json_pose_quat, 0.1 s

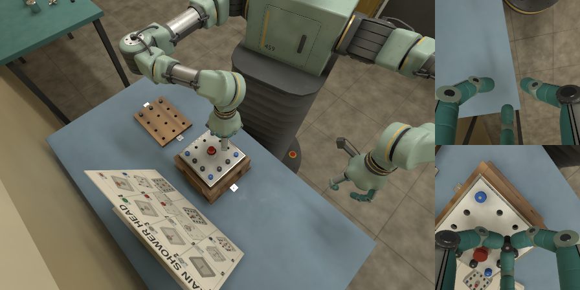R 407 -30 148, 0 0 -100, -1 100 0, 11, tips 0 -14 131, 12 6 132, -12 7 131. L 370 346 169, 0 0 -100, -100 -7 0, 39, tips 0 27 146, 24 -14 147, -24 -14 147. Base. Camera 744 160 818, -40 -26 -88, -52 85 -1
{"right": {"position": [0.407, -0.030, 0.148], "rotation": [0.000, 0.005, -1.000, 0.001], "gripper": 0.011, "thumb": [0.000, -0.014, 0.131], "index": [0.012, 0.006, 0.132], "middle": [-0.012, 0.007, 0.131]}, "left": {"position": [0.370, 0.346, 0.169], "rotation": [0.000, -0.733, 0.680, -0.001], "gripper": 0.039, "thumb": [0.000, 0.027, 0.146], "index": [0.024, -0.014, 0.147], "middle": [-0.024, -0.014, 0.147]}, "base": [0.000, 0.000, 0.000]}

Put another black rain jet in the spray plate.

{"right": {"position": [0.406, -0.014, 0.132], "rotation": [0.002, 0.002, -1.000, -0.004], "gripper": 0.000, "thumb": [0.000, -0.009, 0.128], "index": [0.005, 0.002, 0.127], "middle": [-0.005, 0.002, 0.126]}, "left": {"position": [0.370, 0.345, 0.169], "gripper": 0.040, "middle": [-0.024, -0.015, 0.147]}}
